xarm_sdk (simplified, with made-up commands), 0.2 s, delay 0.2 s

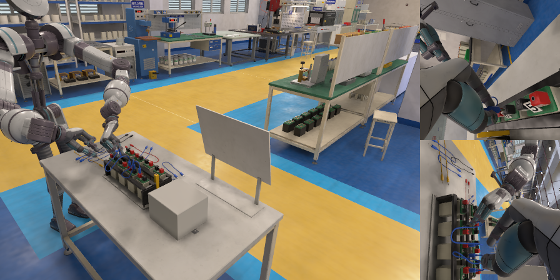R 798 -467 290, 58 37 -73, -42 90 12, 8, tips 21 38 153, 23 79 155, 8 54 93. L 786 -286 184, 66 -6 -75, 0 100 -8, 0, tips 21 -45 153, 24 -71 154, 9 -56 79. Base. Camera 1662 -1358 920, -30 85 -44, 94 35 3
right.set_servo_cartesian([798.5, -467.2, 290.3, 170.7, 42.2, -161.4])
right.set_gripper_position(55)
right.move_thumb(21.2, 38.3, 152.8)
right.move_index(23.4, 78.6, 154.7)
right.move_middle(8.2, 54.3, 92.5)
left.set_servo_cartesian([785.5, -285.5, 183.7, -173.9, 41.4, -176.0])
left.set_gripper_position(0)
left.move_thumb(21.0, -44.6, 152.6)
left.move_index(24.2, -70.8, 154.5)
left.move_middle(8.8, -55.9, 79.1)
base.move(0.0, 0.0, 0.0)

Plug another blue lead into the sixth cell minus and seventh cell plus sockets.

right.set_servo_cartesian([799.1, -467.4, 290.5, 170.7, 42.2, -161.3])
right.set_gripper_position(52)
right.move_thumb(21.2, 38.9, 152.8)
right.move_index(24.0, 78.2, 154.7)
right.move_middle(8.2, 54.4, 92.7)
left.set_servo_cartesian([784.8, -281.1, 169.7, -173.3, 41.6, -175.6])
left.set_gripper_position(1)
left.move_thumb(25.5, -72.1, 141.8)
left.move_index(29.2, -42.9, 141.5)
left.move_middle(8.8, -56.0, 78.3)
